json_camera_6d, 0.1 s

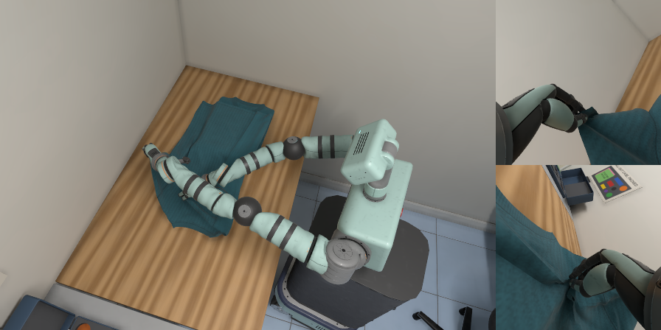R -250 127 1370, -49 33 81, -80 20 -57, 0, tips 13 37 103, 19 46 105, 4 43 103. L -362 -36 1279, -36 20 91, 58 81 6, 0, tips 14 -37 102, 17 -48 105, 3 -45 104. Base. Camera 2061, 5 -55 -83
{"right": {"position": [-0.250, 0.127, 1.370], "rotation": [0.351, 0.923, -0.158, -0.796, 0.205, -0.569], "gripper": 0.000, "thumb": [0.013, 0.037, 0.103], "index": [0.019, 0.046, 0.105], "middle": [0.004, 0.043, 0.103]}, "left": {"position": [-0.362, -0.036, 1.279], "rotation": [0.727, -0.552, 0.408, 0.583, 0.810, 0.058], "gripper": 0.000, "thumb": [0.014, -0.037, 0.102], "index": [0.017, -0.048, 0.105], "middle": [0.003, -0.045, 0.104]}, "base": [0.000, 0.000, 0.000]}

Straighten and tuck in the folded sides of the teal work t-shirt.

{"right": {"position": [-0.255, 0.139, 1.376], "rotation": [0.305, 0.942, -0.142, -0.775, 0.159, -0.612], "gripper": 0.000, "thumb": [0.015, 0.050, 0.097], "index": [0.017, 0.034, 0.100], "middle": [0.004, 0.041, 0.102]}, "left": {"position": [-0.362, -0.035, 1.279], "rotation": [0.727, -0.552, 0.408, 0.583, 0.810, 0.058], "gripper": 0.000, "thumb": [0.015, -0.050, 0.097], "index": [0.017, -0.035, 0.100], "middle": [0.004, -0.042, 0.102]}, "base": [0.000, 0.000, 0.000]}
